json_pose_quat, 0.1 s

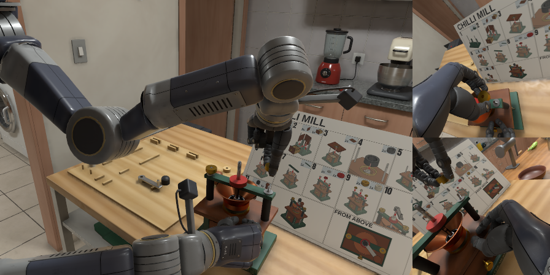R 512 -36 988, 44 80 -41, 88 -48 1, 0, tips 19 34 124, 17 55 124, 6 44 73, -10 40 64, -21 40 58. L 572 -28 1110, 0 1 -100, -47 -88 -1, 17, tips 16 -30 124, 23 -63 125, 6 -62 125, -10 -43 56, -22 -42 51. Base. Camera 269 -473 1392, 31 86 -40, 94 -33 3
{"right": {"position": [0.512, -0.036, 0.988], "rotation": [0.275, -0.720, -0.432, -0.469], "gripper": 0.000, "thumb": [0.019, 0.034, 0.124], "index": [0.017, 0.055, 0.124], "middle": [0.006, 0.044, 0.073], "ring": [-0.010, 0.040, 0.064], "little": [-0.021, 0.040, 0.058]}, "left": {"position": [0.572, -0.028, 1.110], "rotation": [0.003, -0.970, 0.242, 0.001], "gripper": 0.017, "thumb": [0.016, -0.030, 0.124], "index": [0.023, -0.063, 0.125], "middle": [0.006, -0.062, 0.125], "ring": [-0.010, -0.043, 0.056], "little": [-0.022, -0.042, 0.051]}, "base": [0.000, 0.000, 0.000]}

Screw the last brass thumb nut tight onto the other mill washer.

{"right": {"position": [0.512, -0.035, 0.978], "rotation": [0.276, -0.724, -0.434, -0.460], "gripper": 0.003, "thumb": [0.015, 0.033, 0.124], "index": [0.015, 0.060, 0.125], "ring": [-0.010, 0.041, 0.064]}, "left": {"position": [0.574, -0.033, 1.088], "rotation": [0.000, -0.975, 0.220, -0.002], "gripper": 0.002, "thumb": [0.016, -0.044, 0.120], "index": [0.022, -0.056, 0.123], "middle": [0.006, -0.054, 0.122], "ring": [-0.011, -0.042, 0.056], "little": [-0.021, -0.042, 0.051]}}
